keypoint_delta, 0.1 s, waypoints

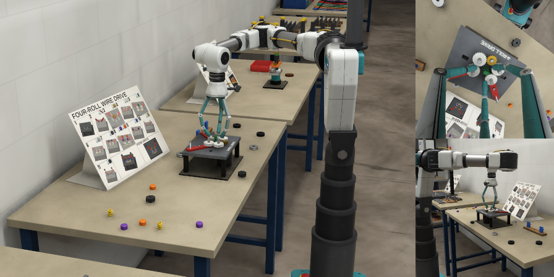R 28 792 2182, -1 100 -4, -30 -4 -95, 43, tips 0 -28 199, 24 14 200, -24 14 200. Base. Camera 927, 0 35 94, 100 1 0

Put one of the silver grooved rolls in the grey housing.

R512464512496501508505501496t500499500i501500500m499500500 B500499500
